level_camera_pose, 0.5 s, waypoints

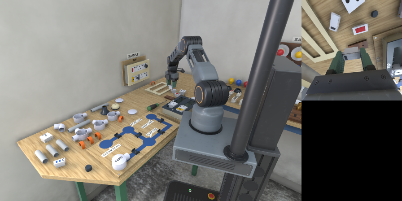R 160 523 1266, 0 100 1, 63 1 -78, 45. Base. Camera 626, 0 46 89, 100 0 0
R540631566500600501563501422045 B500500500

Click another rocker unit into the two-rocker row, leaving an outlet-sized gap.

R548628533500600500574500433032
